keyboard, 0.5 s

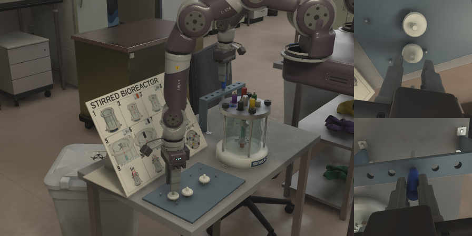R 196 584 1767, 0 100 0, 61 0 79, 17. L -10 711 1149, -1 100 0, 32 0 -95, 29. Base. Camera 782, 0 40 92, 100 0 0

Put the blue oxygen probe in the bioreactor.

R> d1 r104 s2 x17
